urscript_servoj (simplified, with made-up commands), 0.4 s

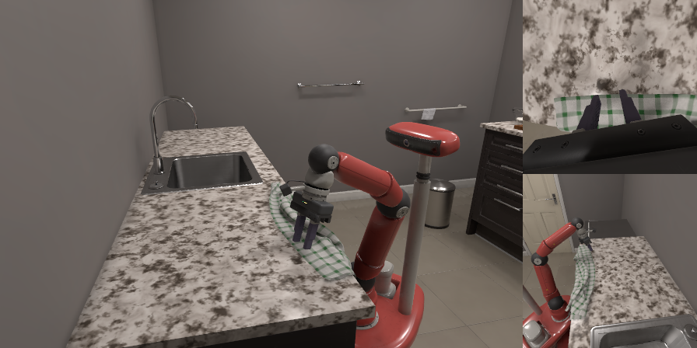R joints 104 -20 68 69 22 101 -4, 444 -43 957, 26 -12 -96, -40 -92 1, 34. Torso joints 183. Camera 1134 317 1415, -77 -54 -33, -57 82 -3
servoj([1.8111, -0.3520, 1.1786, 1.1993, 0.3798, 1.7651, -0.0631])
rq_move(176)
set_torso([0.183])

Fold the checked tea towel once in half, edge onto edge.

servoj([1.8553, -0.4006, 1.3188, 1.2057, 0.4286, 1.7363, -0.0126])
rq_move(185)
